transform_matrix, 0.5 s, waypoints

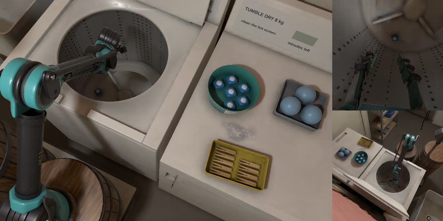R 47 617 269, -31 -5 -95, 49 -86 -11, 52. Camera 582 125 1410, -13 34 -93, 90 43 3
matrix: 0.814 0.493 -0.307 0.047 0.503 -0.863 -0.053 0.617 -0.291 -0.111 -0.950 0.269; gripper: 0.052

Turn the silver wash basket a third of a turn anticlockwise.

matrix: 0.587 0.786 -0.194 0.002 0.718 -0.616 -0.324 0.602 -0.374 0.051 -0.926 0.075
